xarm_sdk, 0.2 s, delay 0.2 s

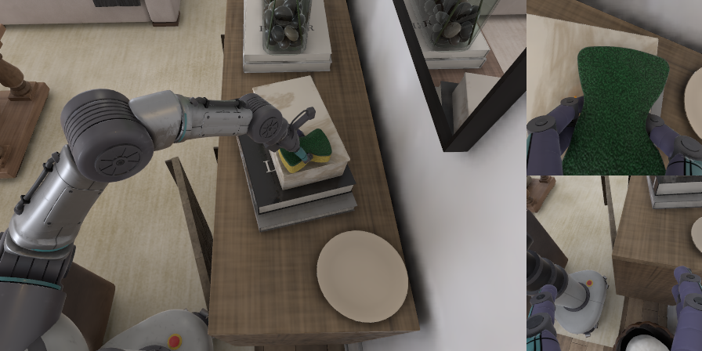R 298 -48 235, -20 71 -68, 95 30 3, 83, tips 0 -50 96, 8 49 97, -8 49 97. L 431 430 169, 53 22 -82, 39 -92 0, 27, tips 0 19 95, 8 -19 97, -8 -18 96. Camera 361 59 723, -2 49 -87, 100 2 -1
right.set_servo_cartesian([298.4, -47.6, 235.2, 177.8, -47.4, 108.9])
right.set_gripper_position(850)
right.move_thumb(0.0, -49.8, 96.1)
right.move_index(7.6, 49.0, 96.9)
right.move_middle(-7.6, 49.0, 96.9)
left.set_servo_cartesian([431.1, 430.2, 168.9, 180.0, -35.1, 22.8])
left.set_gripper_position(272)
left.move_thumb(0.0, 19.3, 95.0)
left.move_index(7.6, -18.9, 96.6)
left.move_middle(-7.6, -18.4, 96.2)

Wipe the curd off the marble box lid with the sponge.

right.set_servo_cartesian([298.2, -47.5, 235.3, 177.8, -47.4, 109.0])
left.set_servo_cartesian([431.1, 429.7, 163.8, 179.9, -35.1, 22.8])
left.set_gripper_position(120)
left.move_thumb(0.0, 6.7, 91.2)
left.move_index(7.6, -7.8, 93.6)
left.move_middle(-7.6, -8.4, 93.4)
